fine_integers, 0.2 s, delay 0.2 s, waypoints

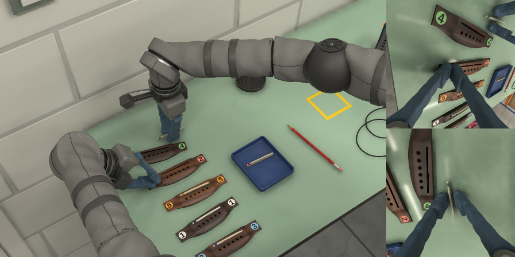R 698 -96 14, 0 0 -100, 92 -38 0, 13. L 642 34 18, -21 -54 -82, -30 -76 58, 0. Camera 183 425 1007, 39 -46 -80, -78 -62 -2
69750,-9635,1392,-26133,-17432,-34,1300,64171,3419,1751,24897,-4726,-1481,0

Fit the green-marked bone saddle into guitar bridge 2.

69807,-9644,1341,-26131,-17429,-25,0,64064,3498,934,24903,-4726,-1525,52
